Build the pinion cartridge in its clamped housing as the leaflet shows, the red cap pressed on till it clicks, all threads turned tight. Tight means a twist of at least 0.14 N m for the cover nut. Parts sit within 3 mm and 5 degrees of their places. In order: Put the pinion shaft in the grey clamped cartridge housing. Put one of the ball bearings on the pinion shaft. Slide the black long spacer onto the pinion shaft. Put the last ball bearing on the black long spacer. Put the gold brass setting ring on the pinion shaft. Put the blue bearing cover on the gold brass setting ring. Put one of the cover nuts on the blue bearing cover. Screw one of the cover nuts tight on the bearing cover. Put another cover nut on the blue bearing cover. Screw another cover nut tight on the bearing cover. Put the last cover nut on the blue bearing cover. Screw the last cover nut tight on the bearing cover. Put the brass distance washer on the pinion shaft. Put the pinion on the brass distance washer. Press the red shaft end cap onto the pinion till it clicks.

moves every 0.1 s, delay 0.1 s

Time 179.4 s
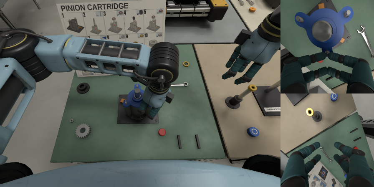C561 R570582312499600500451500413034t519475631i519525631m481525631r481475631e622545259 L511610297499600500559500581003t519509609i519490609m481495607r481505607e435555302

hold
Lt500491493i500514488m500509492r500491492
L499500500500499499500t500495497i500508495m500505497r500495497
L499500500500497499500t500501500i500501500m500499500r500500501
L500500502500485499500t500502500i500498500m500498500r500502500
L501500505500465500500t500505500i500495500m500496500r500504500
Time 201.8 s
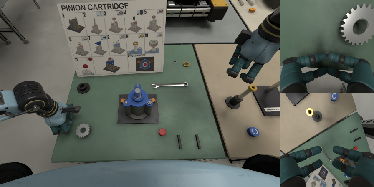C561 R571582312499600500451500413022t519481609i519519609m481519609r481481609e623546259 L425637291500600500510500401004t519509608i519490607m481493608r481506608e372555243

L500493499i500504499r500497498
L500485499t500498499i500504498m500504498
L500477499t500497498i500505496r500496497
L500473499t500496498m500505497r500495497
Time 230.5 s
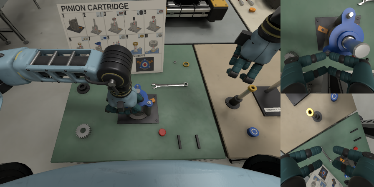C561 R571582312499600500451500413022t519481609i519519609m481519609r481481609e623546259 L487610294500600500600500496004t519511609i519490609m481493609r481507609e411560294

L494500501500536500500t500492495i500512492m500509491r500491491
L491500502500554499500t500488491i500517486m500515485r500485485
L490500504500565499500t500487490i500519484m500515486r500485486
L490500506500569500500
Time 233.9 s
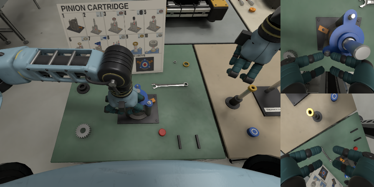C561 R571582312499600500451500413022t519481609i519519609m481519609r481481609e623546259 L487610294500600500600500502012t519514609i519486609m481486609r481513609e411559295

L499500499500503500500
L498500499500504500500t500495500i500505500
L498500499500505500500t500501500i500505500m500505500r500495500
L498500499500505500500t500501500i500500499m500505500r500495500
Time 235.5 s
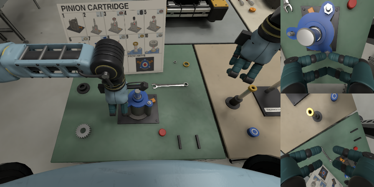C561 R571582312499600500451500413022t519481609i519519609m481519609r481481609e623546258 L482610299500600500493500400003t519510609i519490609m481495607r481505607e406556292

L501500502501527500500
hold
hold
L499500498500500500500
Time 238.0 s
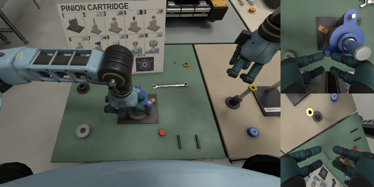C561 R571582312499600500451500413022t519481609i519519609m481519609r481481609e623546259 L487610294500600500600500502012t519514609i519486609m481486609r481513609e411560295

L498500499500504500500i500505500m500505500
L498500499501505499500t500495500i500505500m500505500r500495500
L498500499501505499500t500497500i500505500m500505500r500495500
L498500499500508500500t500499500i500501500m500503500r500497500
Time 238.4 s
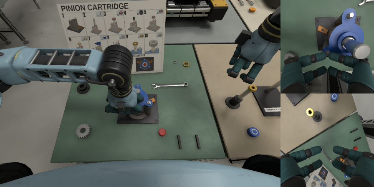C561 R571582312499600500451500413022t519481609i519519609m481519609r481481609e623546259 L487610294500600500600500497003t519510609i519490610m481492609r481508609e410560294

L495501500500526500500t500496496i500508494m500506495r500495495
L492501501500546500500t500491491i500514487m500512488r500489489
L490501503500562500500t500488488i500518482m500516483r500485484
L490501505500568500500t500488489i500518483m500514486r500486486
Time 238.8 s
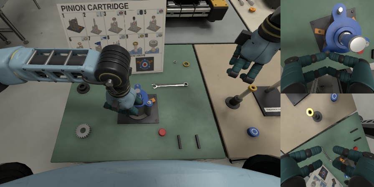C561 R571582312499600500451500413022t519481609i519519609m481519609r481481609e623546259 L485610295500600500594500466003t519510609i519491609m481495607r481505607e409559294

L491500507500570500500t500487489m500514487
L493500508500570500500r500486488
L495500509500570500500
L497500510500570500500
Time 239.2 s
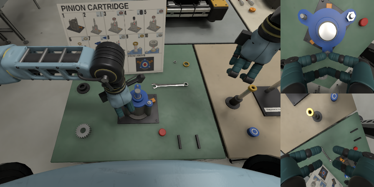C561 R571582312499600500451500413022t519481609i519519609m481519609r481481609e623546259 L483610297501600500541500409003t519510609i519491609m481495606r481505606e406557293

L500500510500571500500
L501500509501567500500
L502500506501549500500
hold
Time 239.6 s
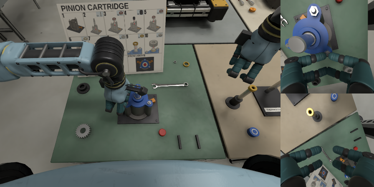C561 R571582312499600500451500413022t519481609i519519609m481519609r481481609e623546258 L482610300500600499473500404003t519510609i519491609m481495607r481505606e406556292

hold
hold
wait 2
L499500498500498500500t500493495i500510492m500508494r500493494
L499500497500492500500t500500501i500500499m500500499r500500501
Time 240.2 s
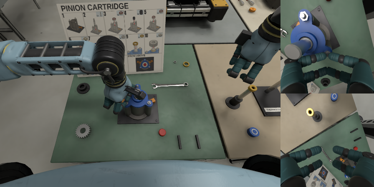C561 R571582312499600500451500413022t519481609i519519609m481519609r481481609e623546258 L483610301500600500452500412003t519510609i519491609m481495607r481505606e407555293

L498500494500473500500t500502500i500498500m500498500r500502500
L498500491500452500500t500505500i500495500m500496500r500504500e498500499
L498500488500437500500
L499500488500430500500t500502500
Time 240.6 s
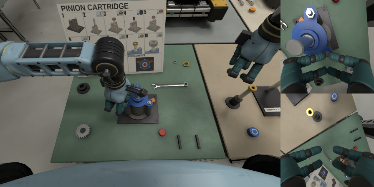C561 R571582312499600500451500413022t519481609i519519609m481519609r481481609e623546258 L482610300500600500474500403007t519511609i519489609m481493607r481507607e406556293

L502500488500429500500i500499500m500496501r500504501
L504500489500428500500m500496501
L506500490500428500500r500504502
L508499491500428500500m500497501
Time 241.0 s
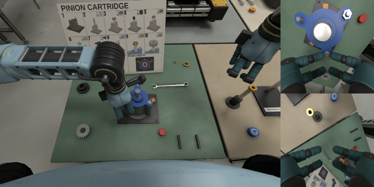C561 R571582312499600500451500413022t519481609i519519609m481519609r481481609e623546259 L483610297500600500551500414012t519514609i519486609m481489608r481511607e407557293

L509499493500428500500
L510499495500432500500
L507500497500451500500
L504500498500473500500
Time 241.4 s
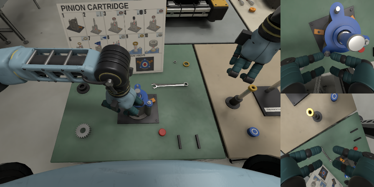C561 R571582312499600500451500413022t519481609i519519609m481519609r481481609e623546259 L486610294500600500598500479012t519514609i519486609m481486608r481514609e410559294

hold
hold
hold
hold
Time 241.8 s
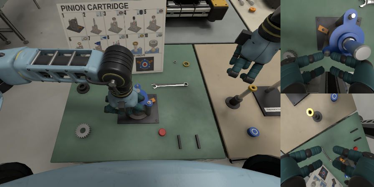C561 R571582312499600500451500413022t519481609i519519609m481519609r481481609e623546259 L487610294500600500600500502012t519514609i519486609m481486608r481514609e411560295

L499500499500502500500t500495500i500505500m500504501r500495500
L498500499500503500500
L498500499500504500500t500495500i500505500m500505500r500495500
L498500499500505499500t500500499i500505500m500505500r500495500
L498500499500505499500t500501500i500499500m500505500r500495500
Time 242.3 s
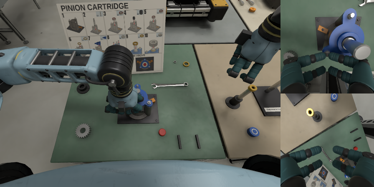C561 R571582312499600500451500413022t519481609i519519609m481519609r481481609e623546259 L487610294500600500600500500004t519510609i519490609m481490609r481509609e411560295

L497500499500509500500m500505500
L495500500500526500500t500494497i500507495m500506495r500495495
L492500501500546500500t500490493i500514489m500512489r500489489
L490500503500561500500t500487489i500519483m500516483r500484483
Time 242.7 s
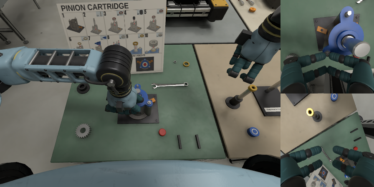C561 R571582312499600500451500413022t519481609i519519609m481519609r481481609e623546259 L486610294500600500599500488004t519510609i519490609m481494610r481506609e410559294

L490500505500568500500m500514485r500485485
L491500507500569500500m500514486r500486487
L493500508500570500500m500514487
L495500509500570500500e496491499
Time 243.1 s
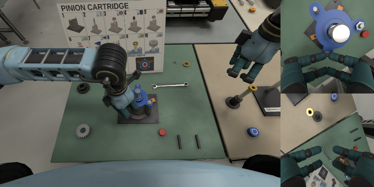C561 R571582312499600500451500413022t519481609i519519609m481519609r481481609e623546259 L483610296500600500566500425003t519509609i519490609m481495607r481505607e407558293

L497500510500570500500
L499500510501571500500
L501500509501567500500
L502500506501549500500
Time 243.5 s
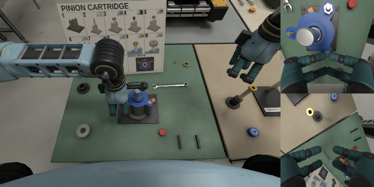C561 R571582312499600500451500413022t519481609i519519609m481519609r481481609e623546258 L482610299500600500493500400003t519509609i519490609m481495607r481505607e406555293

hold
L500500500500510500500
hold
hold
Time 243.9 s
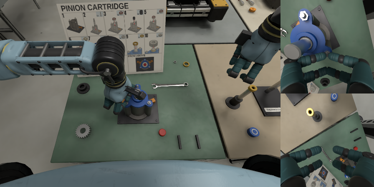C561 R571582312499600500451500413022t519481609i519519609m481519609r481481609e623546258 L483610301500600500452500412003t519509609i519490609m481495607r481505607e407555293

hold
L499500498500497500500t500493495i500511492m500507494r500492494
L499500497500492500500t500500499i500499500m500499500r500499500
L498500494500473500500t500502500i500498500m500498500r500502500
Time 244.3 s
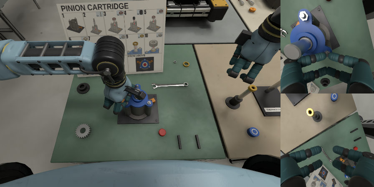C561 R571582312499600500451500413022t519481609i519519609m481519609r481481609e623546258 L483610301500600500453500412003t519509609i519490609m481495607r481505607e406555293

L498500491500453500500t500505500i500495500m500496500r500504500
L498500489500437500500r500504499
L500500488500431500500t500503500m500497499r500504499
L502500488500429500500i500499500m500496501r500505501
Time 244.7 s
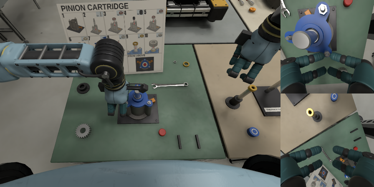C561 R571582312499600500451500413022t519481609i519519609m481519609r481481609e623546259 L482610299500600500503500400011t519514609i519486609m481491607r481509607e406556293

L504500489500428500500m500496501
L506500490500428500500r500503502
L508500491500428500500m500498501
L509499493500428500500e510503505
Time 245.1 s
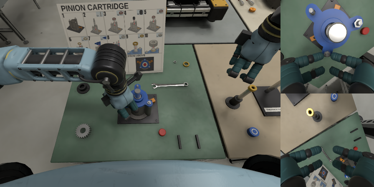C561 R571582312499600500451500413022t519481609i519519609m481519609r481481609e623546259 L484610295500600500575500434012t519514609i519485609m481487608r481513608e407558293

L510499495500432500500r500501501
L507500497500451500500
L504500498500473500500
L500500499
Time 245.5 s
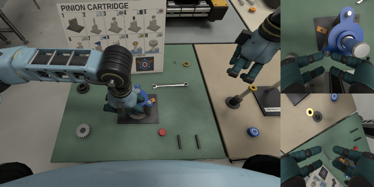C561 R571582312499600500451500413022t519481609i519519609m481519609r481481609e623546259 L487610294500600500600500497013t519514609i519485609m481486609r481514609e410559294

hold
hold
hold
L499500499500502500500t500495500i500505500m500505500r500495500
L499500499500503500500
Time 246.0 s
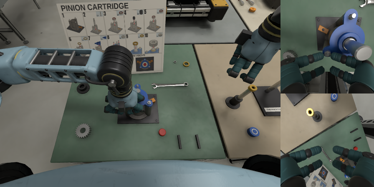C561 R571582312499600500451500413022t519481609i519519609m481519609r481481609e623546259 L487610294500600500600500502013t519514609i519485609m481486609r481514609e411559295

L499500499500504500500t500495500i500505500r500495500
L498499499500505500500t500499500i500505500m500505500r500495500
L498500499500505500500t500501500i500500499m500505500r500495500
L497500499500508500500i500499500
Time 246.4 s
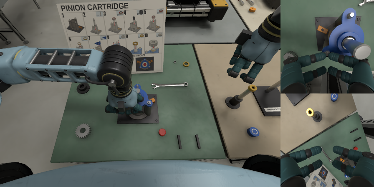C561 R571582312499600500451500413022t519481609i519519609m481519609r481481609e623546259 L487610294500600500600500498004t519510609i519490609m481491609r481508609e411559295

L495500500500525500500t500495497i500507495m500505496r500494495
L492500501500546500500t500490493i500514489m500511489r500488488
L490500503500561500500t500487490i500518484m500516484r500484483
L490500505500568499500m500515486r500485485
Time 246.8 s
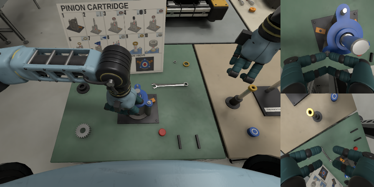C561 R571582312499600500451500413022t519481609i519519609m481519609r481481609e623546259 L486610294500600500597500474004t519510609i519490609m481494608r481505608e409558294

L491500507500570500500i500518484m500514487
L493500508500570500500
L495500509500570500500
L497500510500570500500
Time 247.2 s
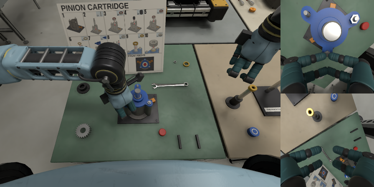C561 R571582312499600500451500413022t519481609i519519609m481519609r481481609e623546259 L483610297500600500550500414003t519509609i519490609m481495607r481505607e407557293

L500500510500571500500
L501500509501567500500
L502500506501549500500
hold
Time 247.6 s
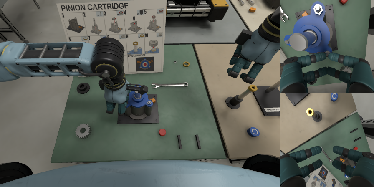C561 R571582312499600500451500413022t519481609i519519609m481519609r481481609e623545258 L482610300500600500474500404003t519509609i519490609m481495607r481505607e406555293

L500500500500510500500
hold
hold
hold
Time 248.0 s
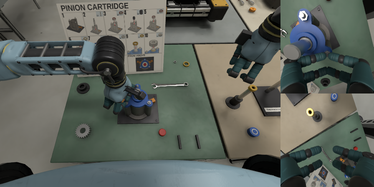C561 R571582312499600500451500413022t519481609i519519609m481519609r481481609e623545258 L483610301500600500452500412003t519509609i519490609m481495607r481505607e407555293

L499500498500498500500t500494496i500510493m500507494r500492494
L499500497500492500500t500499500i500499500m500499500r500499500
L498500494500473500500t500502500i500498500m500498500r500502500
L498500491500453500500t500505500i500495500m500496500r500504500e499500499
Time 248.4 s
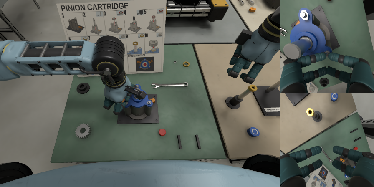C561 R571582312499600500451500413022t519481609i519519609m481519609r481481609e623545258 L483610301500600500456500410003t519509609i519490609m481493607r481505608e406555293

L499500489500437500500r500504499
L500500488500430500500t500502500
L502500488500428500500i500499500m500496500r500505500
L504499489500428500500t500500501m500496501r500504501
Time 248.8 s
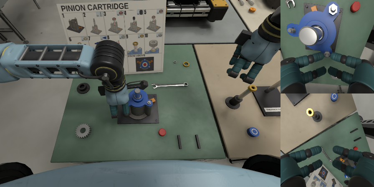C561 R571582312499600500451500413022t519481609i519519609m481519609r481481609e623546259 L482610298500600500523500403012t519514609i519486609m481490607r481509607e406556293

L506499490500428500500r500504501
L507500491500429500500t500501500m500498501r500502501
L509500493500429500500
L510500495500432500500m500499501
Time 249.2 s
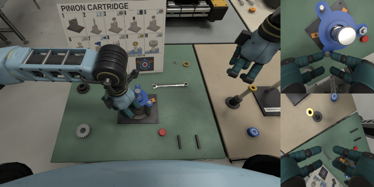C561 R571582312499600500451500413022t519481609i519519609m481519609r481481609e623546259 L484610295500600500581500442012t519514609i519485609m481487608r481513608e408558293

L507500497500451500500
L504500498500473500500
hold
L499499499
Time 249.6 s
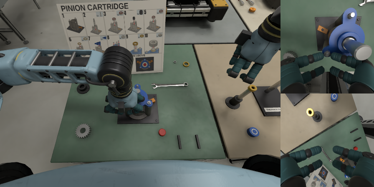C561 R571582312499600500451500413022t519481609i519519609m481519609r481481609e623546258 L487610294500600500600500501013t519514609i519485609m481486609r481514609e411560294

hold
hold
L499500499500501500500t500495500i500505500m500505500r500496500
L499500499500503500500
L498500499500504500500t500495500i500505500m500505500r500495500
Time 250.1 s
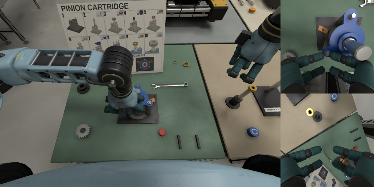C561 R571582312499600500451500413022t519481609i519519609m481519609r481481609e623546259 L487610294500600500600500501009t519512609i519487609m481488609r481512609e411560294

L498500499500505500500i500505500m500505500r500495500
L498500499500505500500t500501500i500499500m500505500
L498500499500508500500i500499500r500495500
L495500500500526500500t500495497i500507495m500505496r500495496
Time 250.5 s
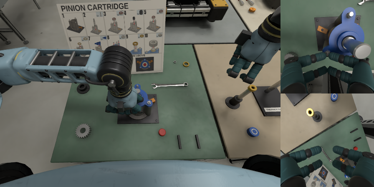C561 R571582312499600500451500413022t519481609i519519609m481519609r481481609e623546259 L487610294500600500600500496004t519510609i519490609m481493609r481507609e410560294

L492500501500546500500i500507496
L490500503500561500500t500496498i500505497m500503496r500498497
L490500505500568500500i500506497r500498498
L491500507500570500500i500507496r500497498
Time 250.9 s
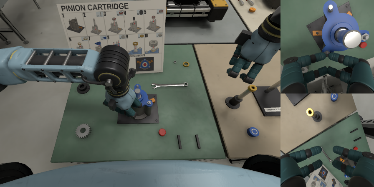C561 R571582312499600500451500413022t519481609i519519609m481519609r481481609e623546259 L485610295500600500586500448004t519510609i519490609m481494608r481506608e409559294

L493500508500570500500t500496497i500508495m500504497r500496497
L495500509500570500500
L497500510500570500500t500495496i500509494m500505496r500495496
L499500510500571500500e500493501
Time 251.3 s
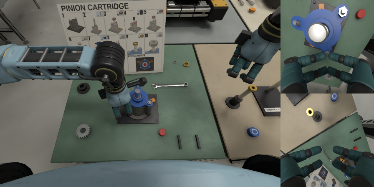C561 R571582312499600500451500413022t519481609i519519609m481519609r481481609e623546258 L482610298500600500523500403003t519509609i519490609m481494608r481506607e406557293

L501500509500567500500t500494496i500509493m500506495r500494496e501493502
L501500506500548500500e502494502
L501500503500527500500i500511492m500507494r500493495
L500500500
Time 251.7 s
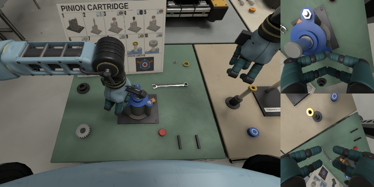C561 R571582312499600500451500413022t519481609i519519609m481519609r481481609e623546258 L483610301500600500456500410003t519509609i519490609m481494607r481506607e406555293

Lt500493495i500512491m500508494r500492494
hold
Lt500492494i500513490m500509493r500491493
L499500498501498500500t500496498i500507496m500505497r500496497
L499500498501496500500t500501500i500501500m500499500r500501500
L498500496500483500500t500502500i500498500m500498500r500502500
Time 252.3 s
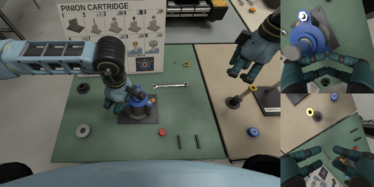C561 R571582312499600500451500413022t519481609i519519609m481519609r481481609e623546258 L483610301500600500452500413003t519509609i519490609m481495607r481505607e407554293

L497500493500463500500t500505500i500495500m500496500r500504500
L497500490500444500500
L499500488500433500500t500502500
L501500488500430500500i500499500m500496501r500504501
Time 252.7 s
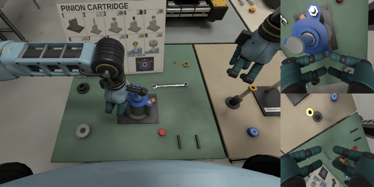C561 R571582312499600500451500413022t519481609i519519609m481519609r481481609e623546258 L482610300500600500483500401010t519513609i519487609m481491608r481509607e406555293

L503500488500429500500m500496501r500504501
L505500490500428500500
L507500491500428500500r500502501
L509500492500428500500
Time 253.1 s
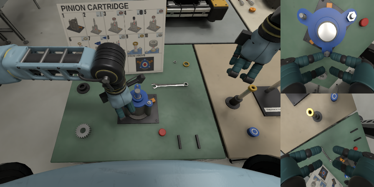C561 R571582312499600500451500413022t519481609i519519609m481519609r481481609e623546259 L483610296500600500551500414012t519514609i519485609m481488608r481512608e407557293

L510499494500428500500r500501501
L509499496500440500500m500499501
L505500498500462500500
hold
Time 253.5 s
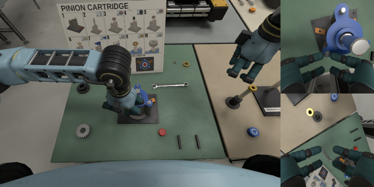C561 R571582312499600500451500413022t519481609i519519609m481519609r481481609e623546259 L486610294500600500599500487012t519514609i519485609m481487609r481514609e410560294

hold
hold
hold
L499499499500502500500t500495500i500505500m500505500r500495500
L499499499500503500500
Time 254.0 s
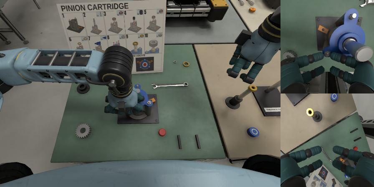C561 R571582312499600500451500413022t519481609i519519609m481519609r481481609e623546259 L487610294500600500600500502012t519514609i519485609m481486609r481514609e411560294

L499499499501504500500t500495500i500505500m500505500r500495500
L498500499501505500500t500501500i500505500m500505500r500495500
L498500499500505500500t500501500i500500499m500505500r500495500
L497500499500508500500t500497499i500504498m500503498r500497498
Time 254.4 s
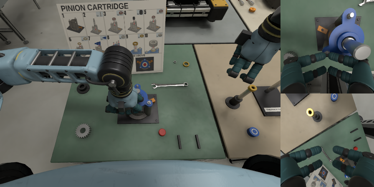C561 R571582312499600500451500413022t519481609i519519609m481519609r481481609e623546259 L487610294500600500600500499004t519509609i519490609m481491609r481509609e411560294

L496500500500524500500t500493496i500508494m500507494r500494494
L493500501500542500500t500495497i500506496m500504495r500496495
L491501502500556500500t500494496i500507495m500505496r500495496
L490500504500562500500i500508494m500505496
